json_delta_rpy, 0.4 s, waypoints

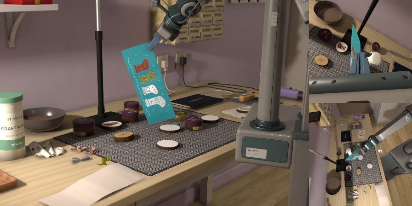R 307 608 318, 25 68 -69, 93 3 37, 2. Camera -1199 56 516, 91 33 -25, 34 -94 1

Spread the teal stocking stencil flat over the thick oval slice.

{"arm": {"position": {"x": 21.0, "y": 21.4, "z": 16.4}, "rotation": {"roll": 0.0, "pitch": 0.0, "yaw": -2.3}, "grip": 0.04}}
